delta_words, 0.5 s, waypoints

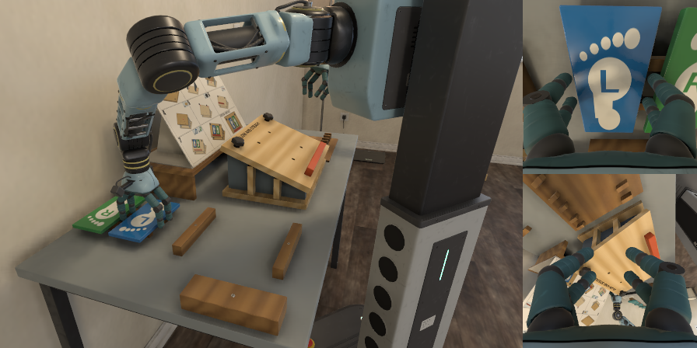R 193 252 1250, -32 90 -28, 66 0 -75, 40, tips 19 -28 131, 19 28 131, -19 28 131, -19 -28 131. L -298 465 748, 1 100 1, -95 0 32, 96, tips 19 56 131, 19 -56 131, -19 -56 131, -19 56 131. Base. Camera 499, 0 42 91, 100 0 0

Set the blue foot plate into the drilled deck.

R away 1 tipaway 0 open 1t500500500i500500500m500501500r500500500 L right 0 close 24t500487500i500520501m500519501r500481501 B500500500
